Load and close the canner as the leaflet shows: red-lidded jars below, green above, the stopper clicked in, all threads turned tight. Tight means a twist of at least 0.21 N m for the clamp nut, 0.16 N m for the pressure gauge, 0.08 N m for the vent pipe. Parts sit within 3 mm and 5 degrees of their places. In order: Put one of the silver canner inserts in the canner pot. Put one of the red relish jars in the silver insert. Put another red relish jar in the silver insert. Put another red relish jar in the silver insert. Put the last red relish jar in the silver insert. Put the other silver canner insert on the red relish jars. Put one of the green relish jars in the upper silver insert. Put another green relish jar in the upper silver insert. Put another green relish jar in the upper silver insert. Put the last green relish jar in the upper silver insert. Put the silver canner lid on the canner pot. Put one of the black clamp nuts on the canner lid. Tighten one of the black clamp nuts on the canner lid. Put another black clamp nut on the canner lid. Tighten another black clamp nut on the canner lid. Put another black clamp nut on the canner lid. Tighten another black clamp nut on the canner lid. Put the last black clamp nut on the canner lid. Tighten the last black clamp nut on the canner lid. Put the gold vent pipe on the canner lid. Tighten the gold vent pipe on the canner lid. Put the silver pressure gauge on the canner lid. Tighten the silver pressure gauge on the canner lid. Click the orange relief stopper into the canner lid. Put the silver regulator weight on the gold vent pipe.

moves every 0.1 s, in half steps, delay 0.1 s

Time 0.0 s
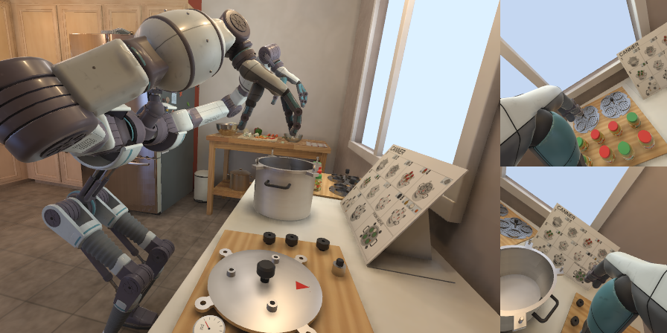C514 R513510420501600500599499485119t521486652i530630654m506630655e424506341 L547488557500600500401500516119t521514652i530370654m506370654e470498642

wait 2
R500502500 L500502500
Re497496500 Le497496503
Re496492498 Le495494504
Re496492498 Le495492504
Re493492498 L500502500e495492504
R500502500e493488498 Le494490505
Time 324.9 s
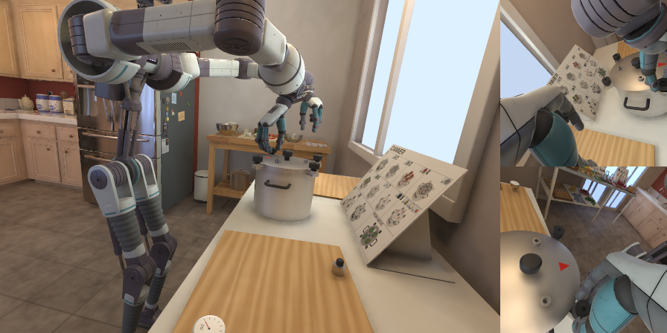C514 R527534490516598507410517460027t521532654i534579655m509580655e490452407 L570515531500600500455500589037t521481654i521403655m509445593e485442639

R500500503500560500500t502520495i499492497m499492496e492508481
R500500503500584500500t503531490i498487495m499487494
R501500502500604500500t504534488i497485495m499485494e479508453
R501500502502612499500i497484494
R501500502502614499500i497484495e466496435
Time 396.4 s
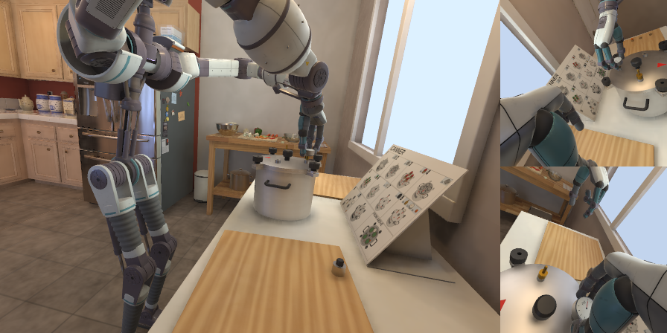C514 R553529455500600501569499572035t523530653i534584655m509587654e458427367 L569515531500600500455500589037t521481654i521403655m509445593e485442639

R505506493497542500500e512398561
R504504492497538500500e510426549
R502506493497536500500e505466525
R502506493497536500500e502504499
R504504492497536500500e499532480
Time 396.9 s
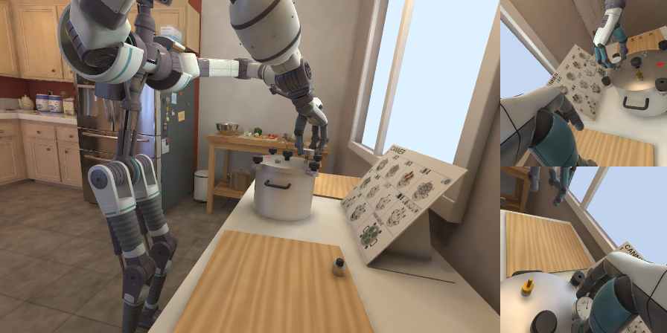C514 R553529455500600500590500544035t522529653i534584655m509587654e459413376 L569515532500600500455500589037t521481654i521403655m509445593e485442639

R502506493498536501500t498513497i499494498e500548472
R502506493497550500500e501570467
R502506493497570500500e512586474
R502506493497586500500
R502506493497596500500
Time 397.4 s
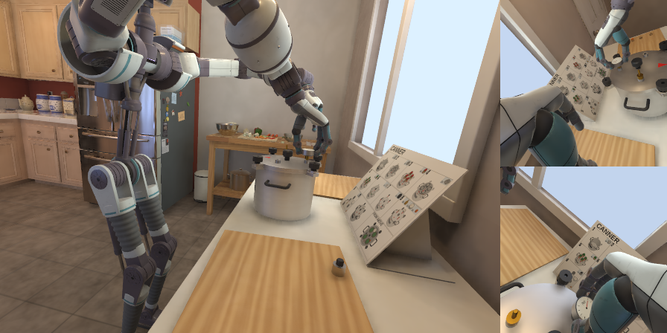C514 R553529455500600501600501490035t522530653i535585655m509587654e462429371 L569515531500600500455500589037t521481654i521403655m509445593e485442639

R502504493494602500500e559504568
R502504493494602500500e565500581
R502502493494602500500
R501502492496604501500e561516585
R499502493494594502500e551508583
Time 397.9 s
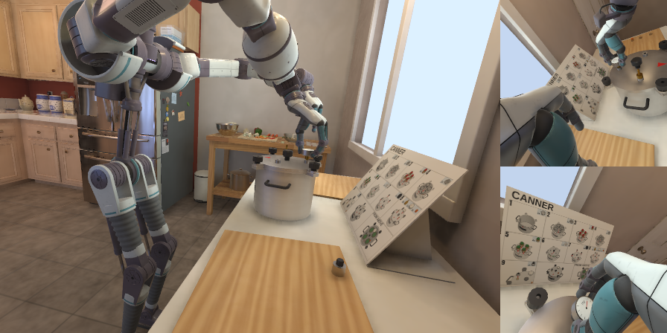C514 R554529455501600502549501413035t522529653i534584654m509586654e478432390 L569515532500600500455500589037t521481654i521403655m509445593e485442639

R499502496494572502500e537500566
R499502496496548501500
R498500494
R498500494497506503500
hold
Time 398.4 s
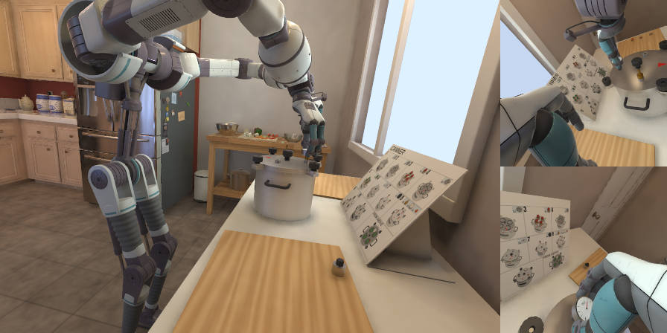C514 R554529455501600501513501401035t520529653i534583654m509586654e483433399 L570515531500600500455500589037t521481654i521403655m509445593e485442639

hold
R496500498498496501500t500508499i499497500m500497499
R494498500500492500500t500501500i500499500m500499500
R494498500500488500500t500499500i500500499m500501500
R494498500498486501500t499499500i500500499
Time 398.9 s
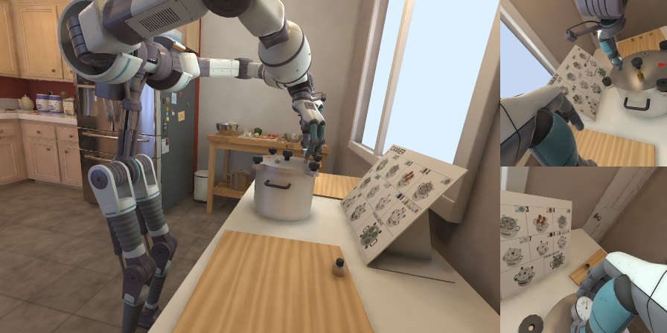C514 R553529455500600500518500402038t521528653i535585655m509587655e483433398 L570515531500600500455500589037t521481654i521403655m509445593e485442639

R497500500500480500500t499499500i500501500m500501500
R498500501500472500500t499499500m500502500e487486485
R497500500500458500500t500496500i500503500m500504500
R500500500502440499500
R499504498503416500500t500498500i499502500e456484435
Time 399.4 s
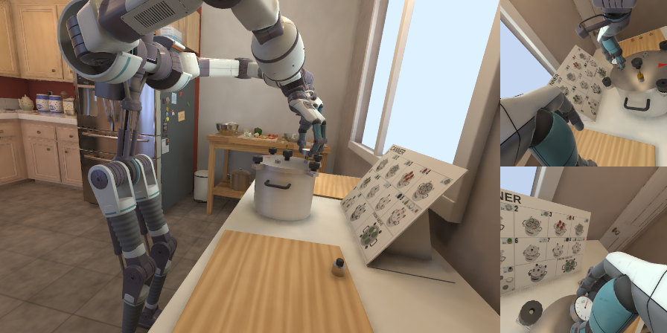C514 R553529455500600500550500414045t520524653i535588654m509591655e478430392 L570515531500600500455500589037t521481654i521403655m509445593e485442639

R497502497503398500500i499503500
R497498497503390500500t500501500e431494409
R497500497504392499500t501501500e430500413
R500500497504402499500
R500500497504414499500e449504446
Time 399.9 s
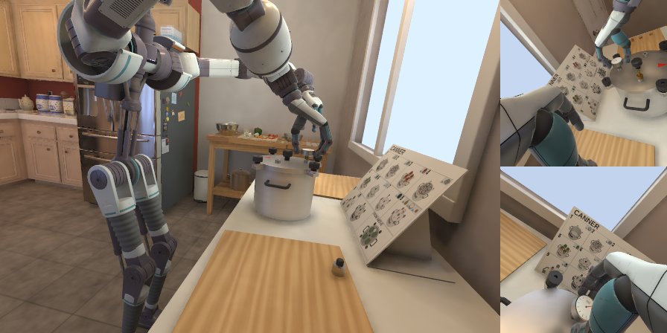C514 R553529455500600498600500492046t521524653i534591654m509591655e463428372 L569515531500600500455500589037t521481654i521403655m509445593e485442639

R502500499506424500500e463490468
R502498499506438500500e477476488
R502498499506450500500
R502500499503456500500
R503500497503456500500
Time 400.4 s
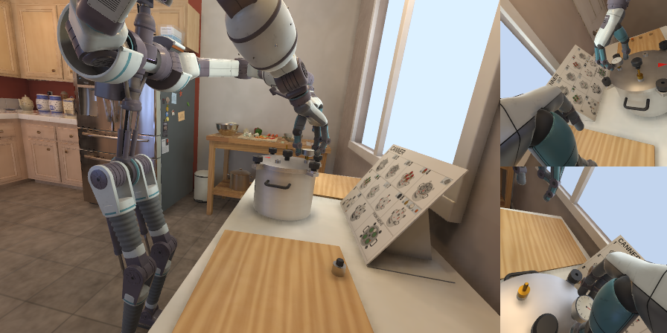C514 R553529455500600499588500547046t521524653i534591654m509591655e457424368 L569515531500600500455500589037t521481654i521403655m509445593e485442639

R503500497503456500500e493540480
R502500499503454500500
R502500499501452502500
R502500499501452502500
R500500500501452502500
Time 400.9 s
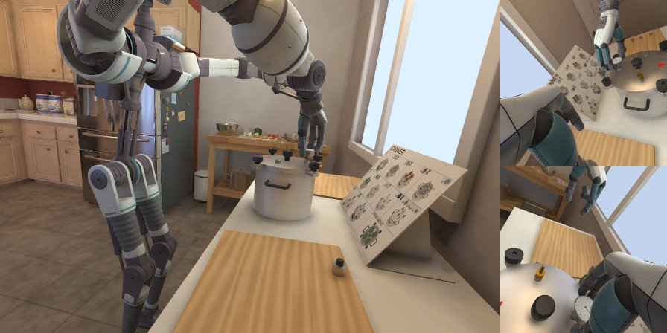C514 R553529454501600499560501580046t521524653i534591654m509591655e457439363 L569515531500600500455500589037t521481654i521403655m509445593e485442639

R500500500504446502500
R500500500504436502500e524566513
R502502499501430502500
R503500500500420500500e550542544
R503502503500406503500
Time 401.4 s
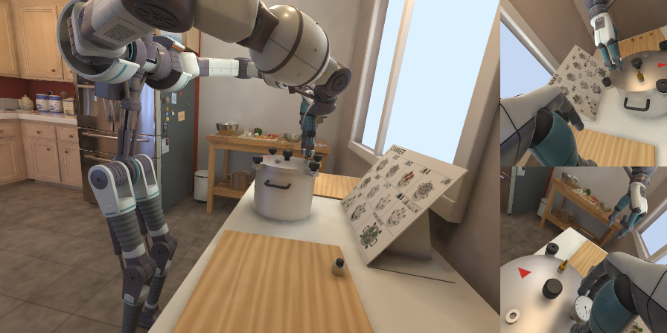C514 R553529454502600500501500600046t521524653i534591654m509591655e464455368 L569515531500600500455500589037t521481654i521403655m509445593e485442639

R503500503500396503500e576526585
R504498502498392501500
R503498503497390503500e575502604
R500502503495388504500
R501500502496402501500e553490591
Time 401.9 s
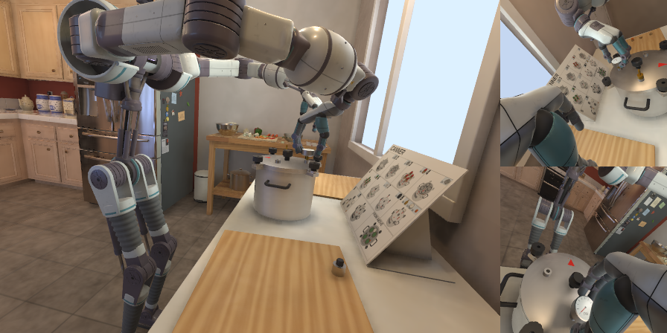C514 R553529454501600502416500554046t521524653i534591654m509591655e482460391 L569515531500600500455500589037t521481654i521403655m509445593e485442639

R501498502496428501500
R500498500494456502500
R499504498494480502500
hold
R502498499
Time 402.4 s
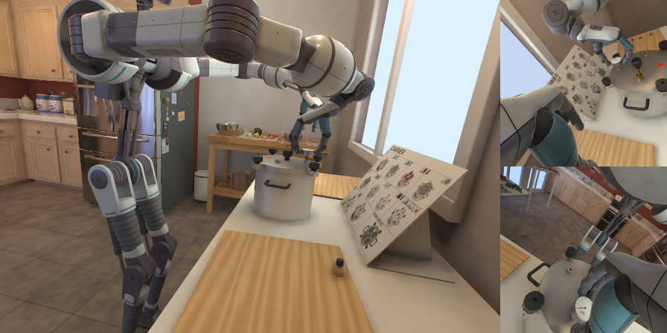C514 R553529454500600500402500519046t521524653i534591654m509591655e487458400 L569515531500600500455500589037t521481654i521403655m509445593e485442639

hold
R498500501499502498500t500504500i500497500m500497500
R500500500499506498500t500505500i500495500m500495500
R500500500500508500500t500505500m500495500
R500500500500512500500t500504500i500495500m500495500
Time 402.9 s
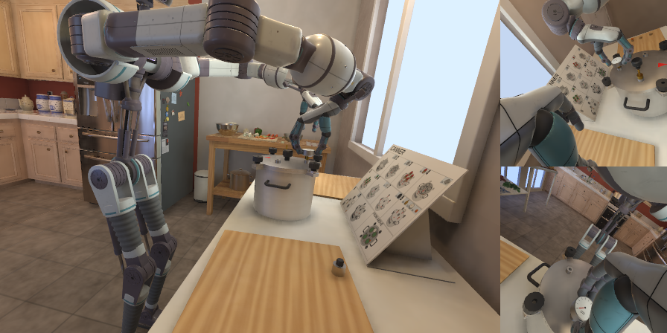C514 R553529454500600500403500523039t521528653i534587655m509588655e487458400 L569515531500600500455500589037t521481654i521403655m509445593e485442639

R502500499500516500500t500501500i500499500m500499500e495496488
R502502499500522500500t501506499i500498500m499497499
R500502500500534500500t501511498i499496499m499495498
R500500500500550500500t501512497i499494498m499493497e478504461
R499500498502568499500t501513497i499493498m500492497
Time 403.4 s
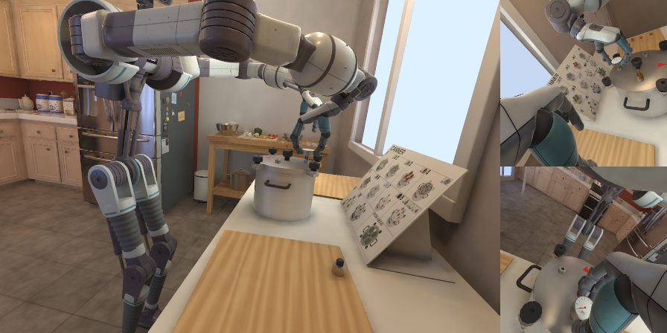C514 R553529454500600499413500549036t521530653i534586654m509587654e484459394 L570515531500600500455500589037t521481654i521403655m509445593e485442639

R499500498502590499500m500493498e450502419
R499500498502606499500i499493499
R499502498502612499500e425488401
R499502498502608499500
R497502500503598497500e429470424
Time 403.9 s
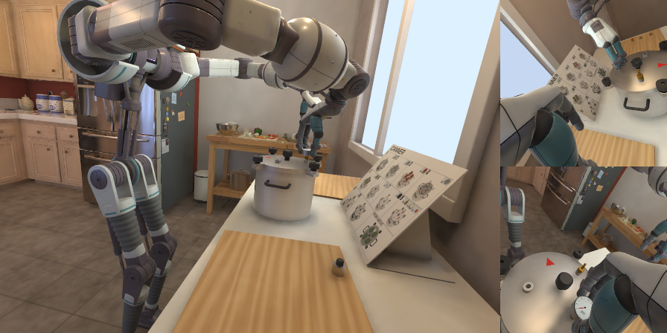C514 R553529454499600498489502599035t521530653i534586654m509586654e468456372 L569514531500600500455500589037t521481654i521403655m509445593e485442639

R497502500503590497500
R500502500503576497500e454452460
R500502500500564497500
R500504500499558498500
R499504498499556498500
